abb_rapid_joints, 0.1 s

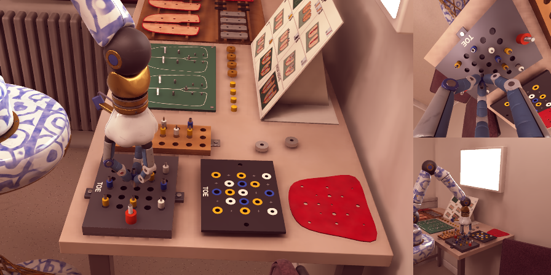R joints 7 17 -18 124 9 40 -49, 397 -135 79, 0 1 -100, 95 31 1, 7, tips 0 -12 146, 10 5 146, -10 6 147. Torso joints 532. Base. Camera 513 -882 702, 1 81 -58, 100 1 4
MoveAbsJ [6.6,16.8,-17.7,124.0,8.9,40.5,-48.6], vmax, fine, tool0;
g_MoveTo 7.0;
Set_thumb [0.0,-11.5,146.2];
Set_index [10.0,5.4,146.3];
Set_middle [-10.2,5.7,146.6];
Set_torso [532.0];
Set_base [0.0,0.0,0.0];

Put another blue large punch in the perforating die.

MoveAbsJ [7.2,18.8,-17.3,124.7,9.7,37.8,-49.6], vmax, fine, tool0;
g_MoveTo 0.0;
Set_thumb [0.0,-4.3,142.8];
Set_index [-1.7,-0.5,139.9];
Set_middle [1.7,-0.3,140.1];
Set_base [-0.1,-0.1,0.0];
